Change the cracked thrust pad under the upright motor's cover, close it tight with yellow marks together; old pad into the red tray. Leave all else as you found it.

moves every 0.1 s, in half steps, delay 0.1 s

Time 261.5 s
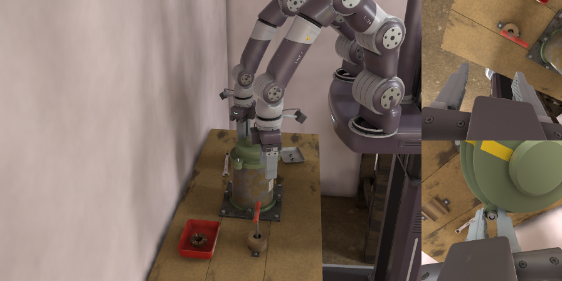C529 R517690600500600500445500416018e556575610 L529664507500600500489500599066e572553522

R502500500500550500500
R502498502500578500500
R502498502500600500500
R502498502500606500500
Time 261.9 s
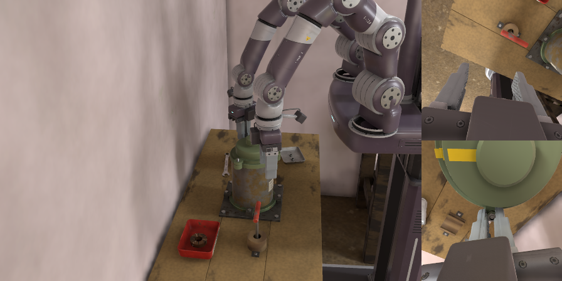C529 R517690600500600500414500449012e556575610 L529664507500600500489500599066e572553522

R502498502500608500500
R504498502500610500500
R504498502500608500500
R504498502500608500500
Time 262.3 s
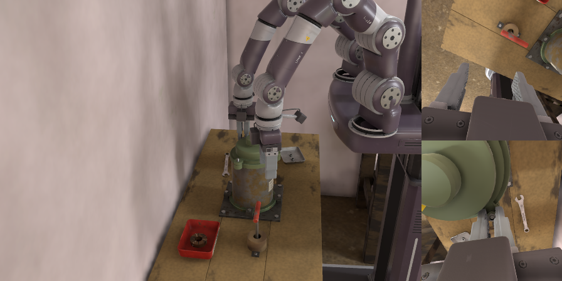C529 R517690600500600500405500530012e556575610 L529664507500600500489500599066e572553522

R504498502500610500500
R504498502500610500500
R504498502500608500500
R506498501500610500500
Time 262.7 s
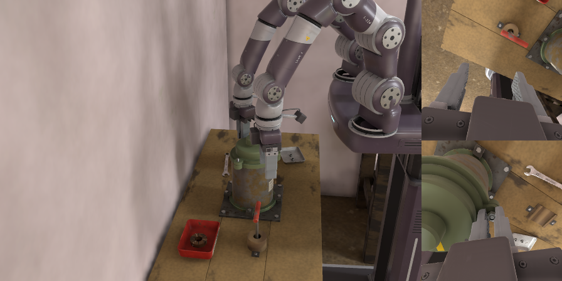C529 R517690600499600500458500591012e556575610 L529664507500600500489500599066e572553522

R506498501500610500500
R506498501500610498500
R506498499500610498500
R506498499500608500500
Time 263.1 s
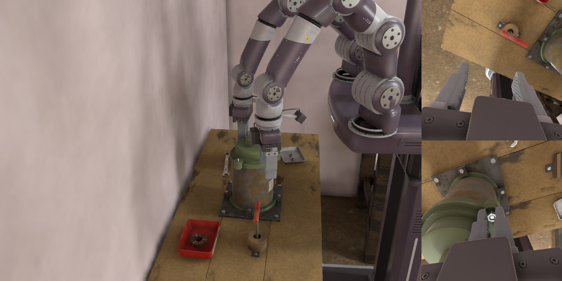C529 R517690600500600500540500592012e556576610 L529664507500600500489500599066e572553522

R506498499500608500500
R506498499500610500500
R504498500500610500500
R504498500498610500500
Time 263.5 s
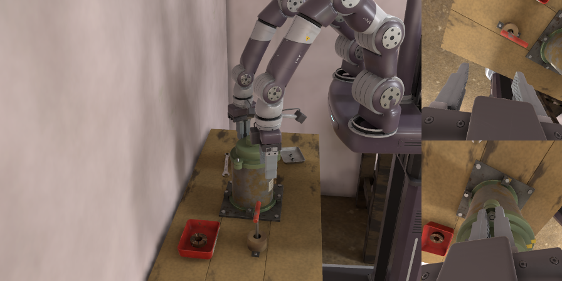C529 R517690601500600501595500533012e556576610 L529664507500600500489500599066e572553522

R504498500498610500500
R504498500500608500500
R504498500500608500500
R504498500500608500500
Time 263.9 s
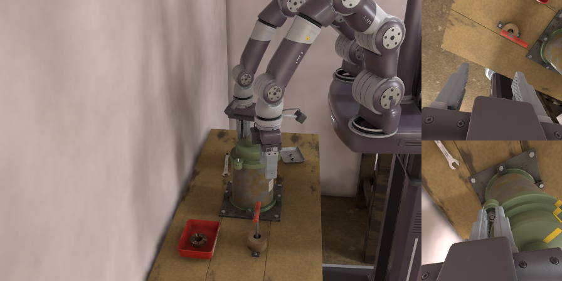C529 R517690601500600500588500452012e556576611 L529664507500600500489500599066e572553522

R502498500500604500500
R502498500500564500500
R502498500500520500500
hold
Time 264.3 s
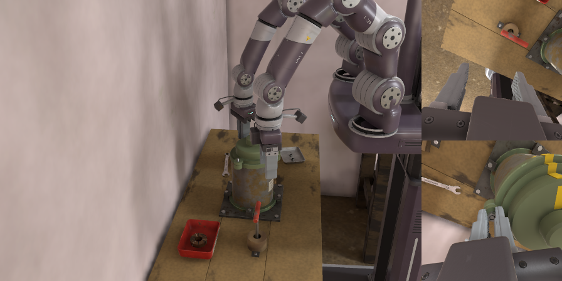C529 R517690600500600500545500411012e556576611 L529664507500600500489500599066e572553522

hold
R502498500500476500510
R502498500500450500506
R502498500500424500500
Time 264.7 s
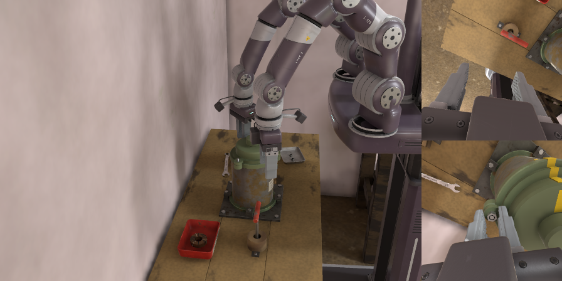C529 R517690600500600500556500417020e556576611 L529664507500600500489500599066e572553522

R502498502500402500500
R502498502498392500500
R502500502498392500500
R502500502500392500500
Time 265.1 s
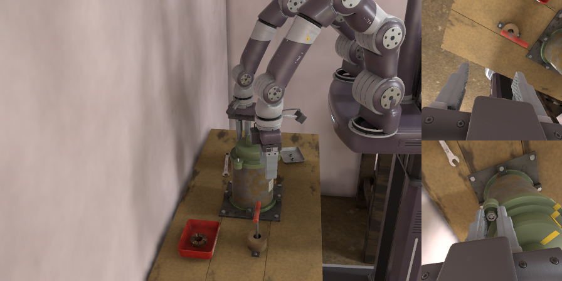C529 R517690600500600500597500477018e556576610 L529664507500600500489500599066e572553522

R502498502500390500500
R502498500500390500500
R502498502500390500500
R502498502498390500500
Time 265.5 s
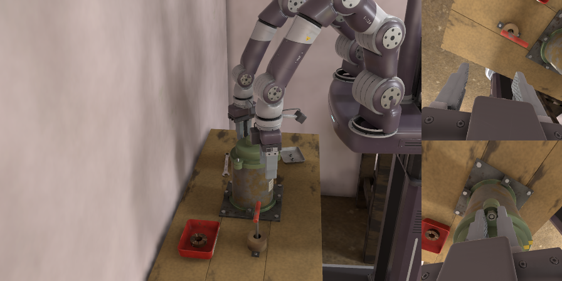C529 R517690600500600500582500557018e556576610 L529664507500600500489500599066e572553522

R502498502498390498500
R502498502500390500500
R502498502500392500500
R502498500500392500500
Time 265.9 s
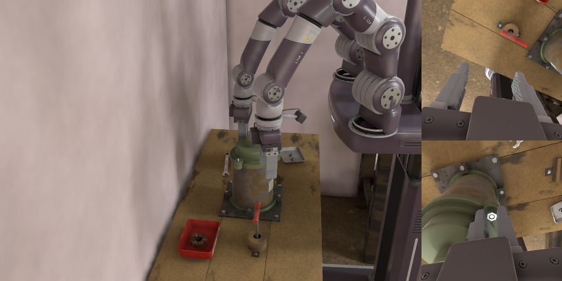C529 R517690600500600500512500599018e556576611 L529664507500600500489500599066e572553522

R502500500500392500500
R502500502500390500500
R502498502500390500500e494496499 Le500502500
R502498502500392500500
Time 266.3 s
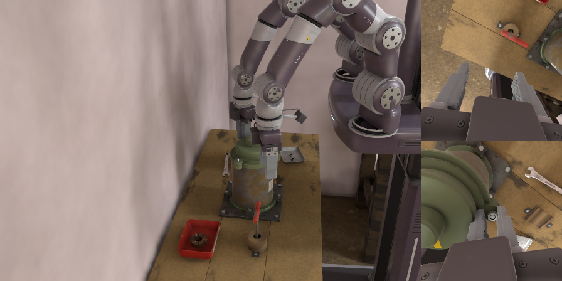C529 R517690600500600500434500576018e556576610 L529664507500600500489500599066e572553522

R502498502500392500500
R504498502500392500500
R502498502498390500500
R502500502498390500500
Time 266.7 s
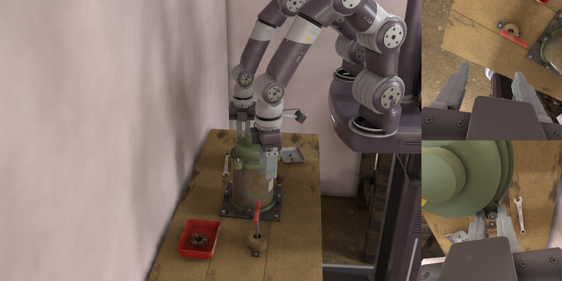C529 R518690600500600500400500502018e556575610 L529664507500600500489500599066e572553522

R502500502500392500500
R502498502500392500500
R502498500500398500500
R502498500500438500500
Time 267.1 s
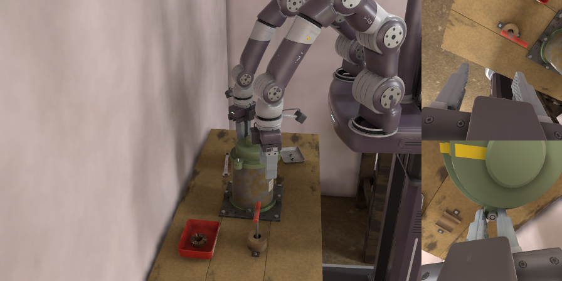C529 R517690600500600500431500428018e556576610 L529664507500600500489500599066e572553522

hold
R502498502
R502498502500500502500
hold
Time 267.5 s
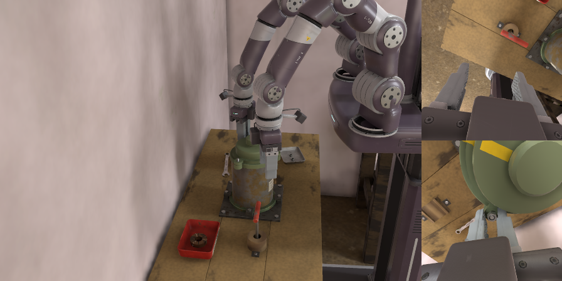C529 R517690600500600500445500416018e556576610 L529664507500600500489500599066e572553522

hold
R502498502500524500482
R502498502500550500500
R502500502500574500500
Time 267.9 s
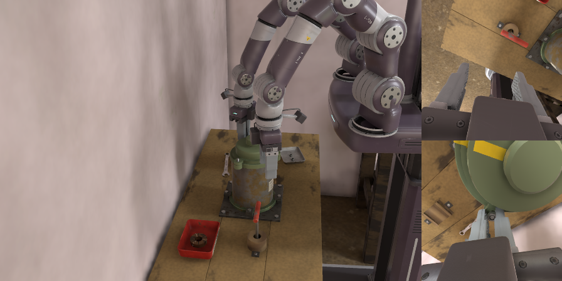C529 R517690600500600500435500424013e556575610 L529664507500600500489500599066e572553522

R502500502500592500500
R502500502500598500500
R502500502500600500500
R504500502500602500500
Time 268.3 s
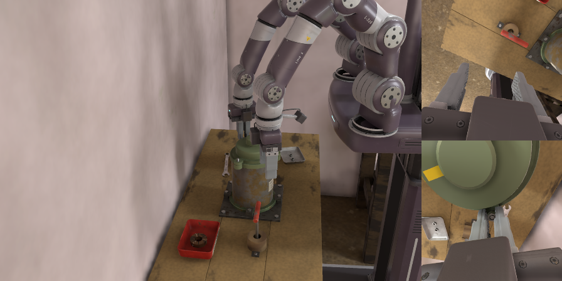C529 R517690600500600500402500482013e556576610 L529664507500600500489500599066e572553522

R504500502500602500500
R504500502500602500500
R504500502500600500500
R504500502500600500500
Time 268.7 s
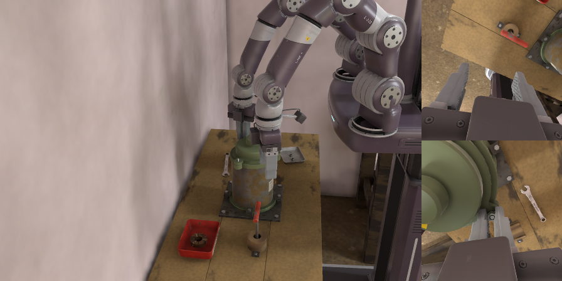C529 R517690600500600500418500557012e556575610 L529664507500600500489500599066e572553522

R504500502500600500500
R504500502500600500500
R504500502500600498500
R506500501500600498500
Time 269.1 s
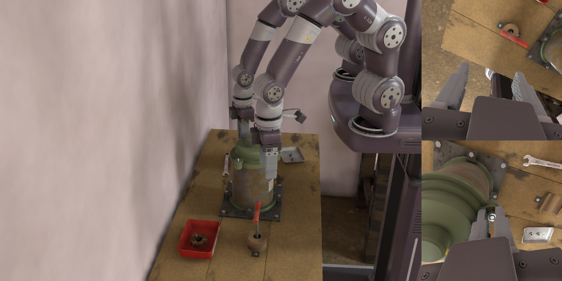C529 R517690600499600500481500598012e556576610 L529664507500600500489500599066e572553522

R506500501500602500500
R506498501500600500500
R506498499500598500500
R504498500500600500500
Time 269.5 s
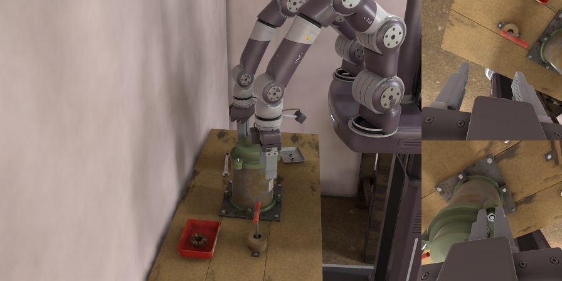C529 R517691600500600500554500584012e556576610 L529664507500600500489500599066e572553522

R504498500500602500500
R504498500500602500500
R504498500500600500500
R504498500500600500500
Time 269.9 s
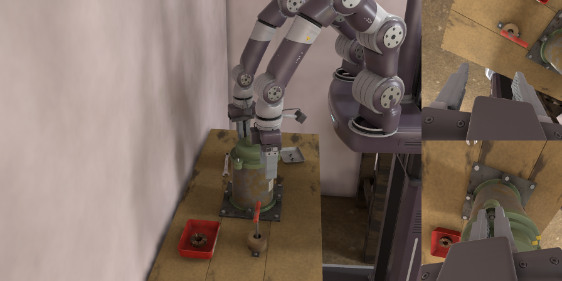C529 R517691600500600500598500522012e556576610 L529664507500600500489500599066e572553522

R504500500500600500500
R504500500500600500500
R504500500500600500500
R504498500500602500500
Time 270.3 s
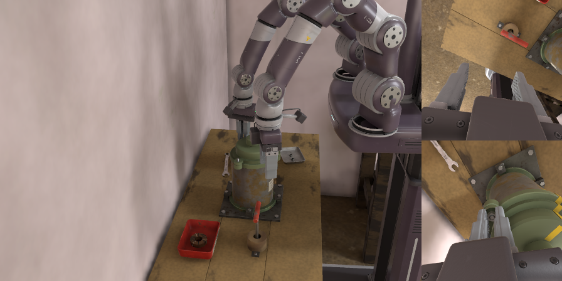C529 R517691600500600500585500447012e556576610 L529664507500600500489500599066e572553522

R504498500500594500500
R504498500500558500500
hold
R502498500500502500500
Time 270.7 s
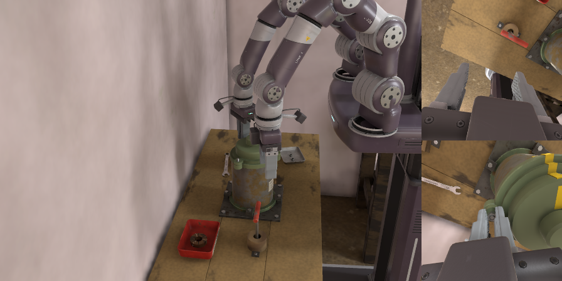C529 R517691600500600500545500411012e556576610 L529664507500600500489500599066e572553522

hold
R502498500500496500510
R502498500500476500506
R502498500498452500500
R502498502498424500500
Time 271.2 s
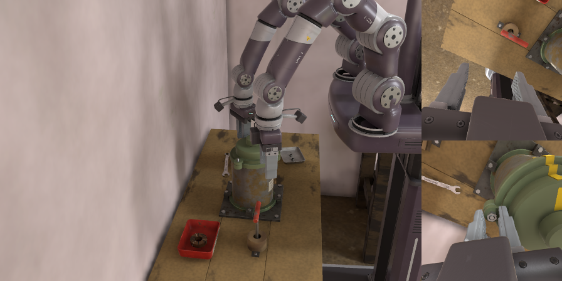C529 R517691600500600500552500414018e556576610 L529664507500600500489500599066e572553522

R502498502500400500500
R502498502500392500500
R502500502498392500500
R502500502498390500500
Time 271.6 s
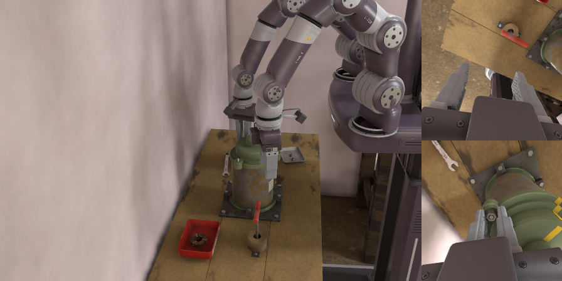C529 R518691600500600500594500467018e556576610 L529664507500600500489500599066e572553522

R502498502500392500500
R502498500500390500500
R502498500498390500500
R502498502498390500500
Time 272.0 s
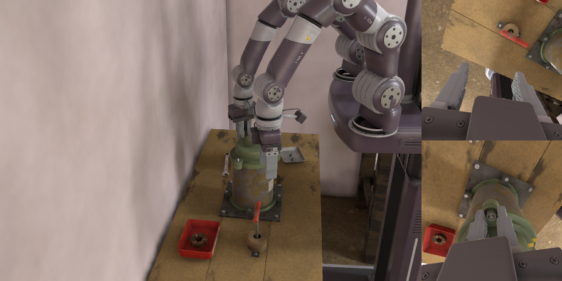C529 R518691600500600500588500548018e556576610 L529664507500600500489500599066e572553522

R502498502500390500500
R502498502500390500500
R502498502500392500500
R502498502500392500500
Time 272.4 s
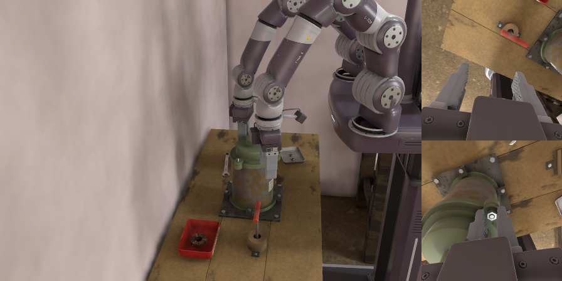C529 R518691600500600500523500597018e556576611 L529664507500600500489500599066e572553522

R502500502500390500500
R502500502500390500500
R502498500500390500500
R502498500500390500500
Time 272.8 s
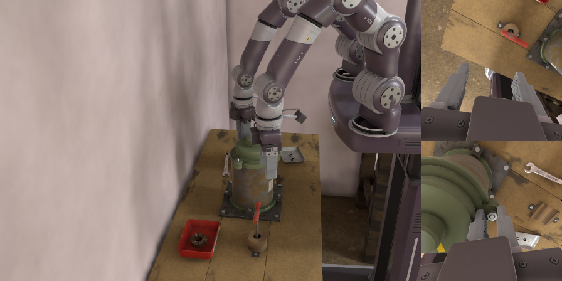C529 R517691600500600500443500582018e556576611 L529664507500600500489500599066e572553522

R502498502500392500500
R502498502498392500500
R502498502498392500500
R502500502500390500500
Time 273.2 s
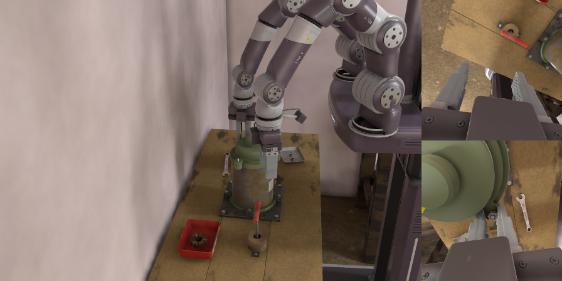C529 R517691600500600500401500513018e556576611 L529664507500600500489500599066e572553522

R502498502500390500500
R502498502500390500500
R502498502500400500500
R502498500500438500500
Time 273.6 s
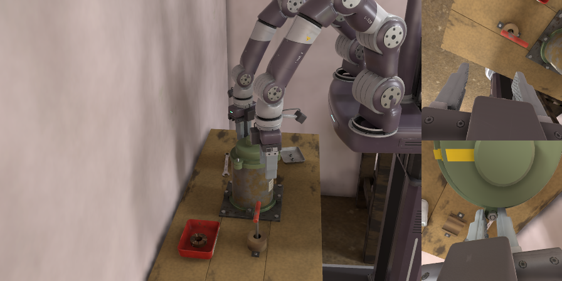C529 R517691600500600500424500434018e556576611 L529664507500600500489500599066e572553522

R502498500498478500500
hold
hold
hold
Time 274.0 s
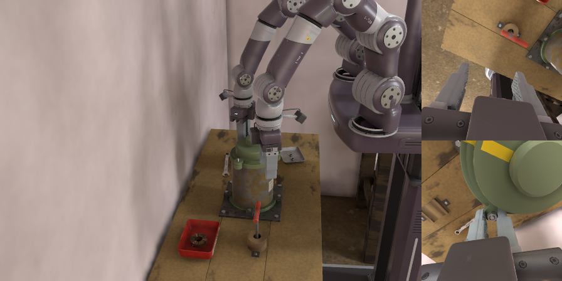C529 R518691600501600500446500416018e556576611 L529664507500600500489500599066e572553522

hold
R502500502500524500482
R502500502502550500500
R502498502502574500500
R502498502500592502500
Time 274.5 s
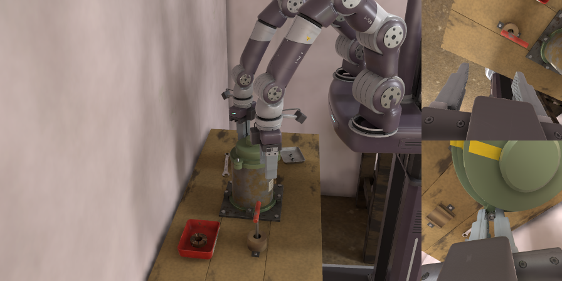C529 R517691600501600500431500427013e556576611 L529664507500600500489500599066e572553522

R502498502500600502500
R502498502500602500500
R504498502500602500500
R504498504500602500500
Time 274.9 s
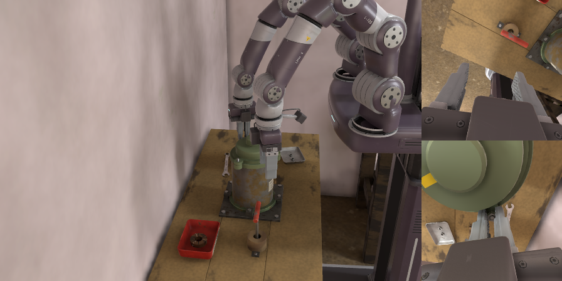C529 R517691600500600500400500492012e556576610 L529664507500600500489500599066e572553522

R504498504500600498500
R504498504500600498500
R504498502502600500500
R504498502502602500500e492498497 Le498502500
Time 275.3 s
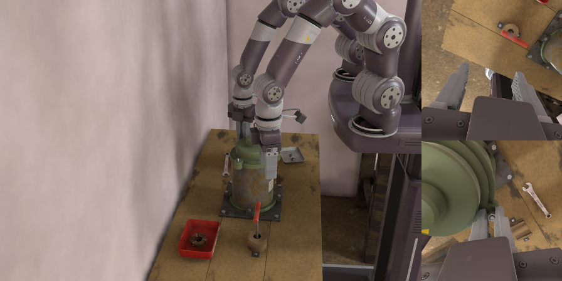C529 R517691600500600500423500564012e556576611 L529664507500600500489500599066e572553522

R504498502500602500500
R506500501500600500500
R506500501500600500500
R506500501500600500500
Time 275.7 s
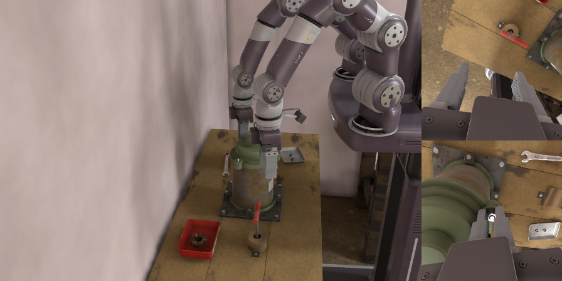C529 R517691600499600500490500600012e555576610 L529664507500600500489500599066e572553522

R506500501500600500500
R506500501498600500500
R506500499498600498500
R506500499500600498500
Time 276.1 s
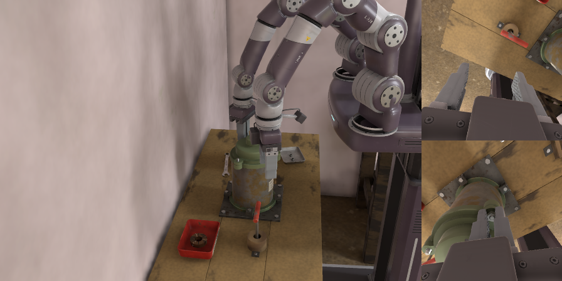C529 R517691600499600500563500578012e556576610 L529664507500600500489500599066e572553522

R504500500500602500500
R504500500500602500500
R504500500500600500500
R504500500500600500500
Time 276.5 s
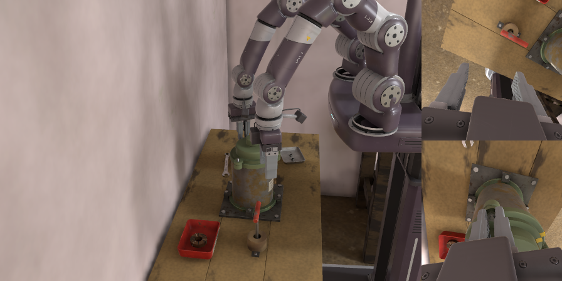C529 R517691601500600500599500512012e555576610 L529664507500600500489500599066e572553522

R504500500500600500500
R504500500500600500500
R502500500500600500500
R502500500500594500500
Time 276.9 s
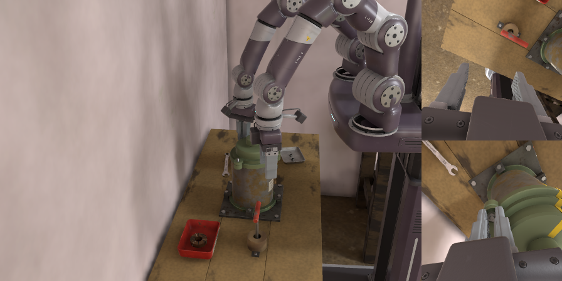C529 R517691600500600500580500440012e556576610 L529664507500600500489500599066e572553522

R502500500500558500500
R502500500500520500500
hold
hold
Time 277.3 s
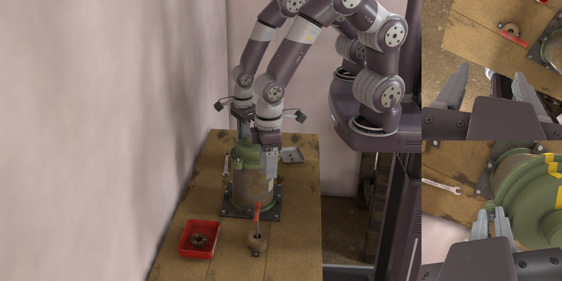C529 R517691600500600500545500411012e555576610 L529664507500600500489500599066e572554522

R502472502500496500510
R501450508500488500506
R498448528500460502500
R500472548500430500500
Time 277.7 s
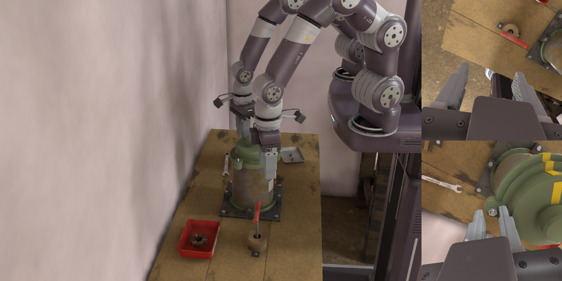C529 R517686601500600500548500412018e558572611 L529664507500600500489500599066e572553522

R499492556498416500500
R505506556500412500500
R514516549500410500500
R524522542500410500500
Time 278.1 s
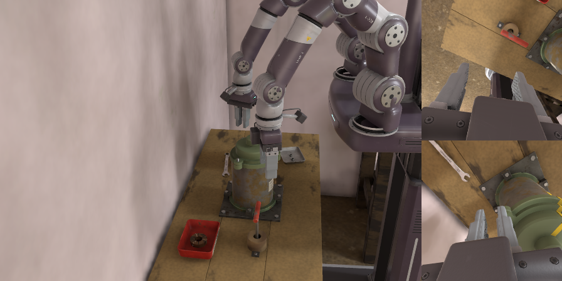C529 R517683612499600500589500455018e559570618 L529664507500600500489500599066e572554522

R529526538500410500500
R533528535500410500500
R537530535500410500500
R537532533502410500500
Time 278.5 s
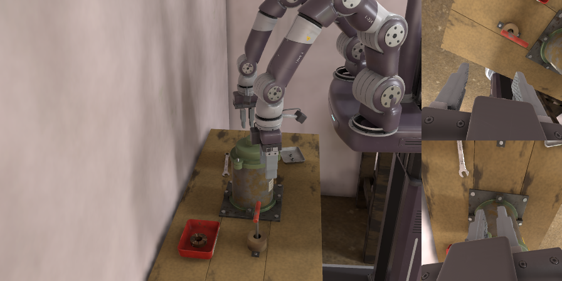C529 R523689621500600499598500521018e558571623 L529664507500600500489500599066e572553522

R539534531502408500500
R541534531500410500500
R543536532500414500500
R549540534500418500500
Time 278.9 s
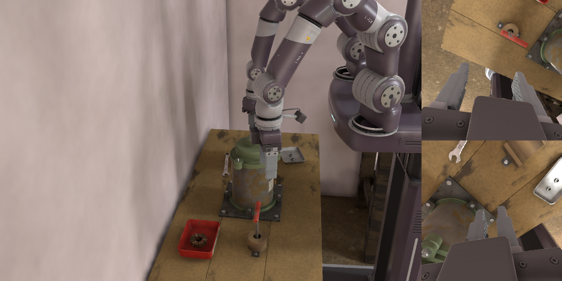C529 R531697628500600500562500578018e557575627 L529664507500600500489500599066e572554522

R556548539500444500500
R562554545500466500500
R558552543500456500500
R554546540500434500500e498542544 Le500502500
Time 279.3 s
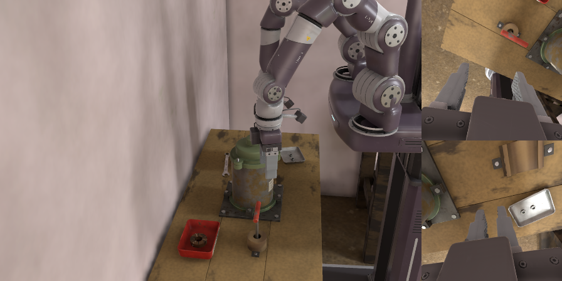C529 R542708637500600500521500598018e555582635 L529664507500600500489500599066e572554522

R545540534500418500500
R541536531500412502500
R541534529500412502500
R541536529500410500500
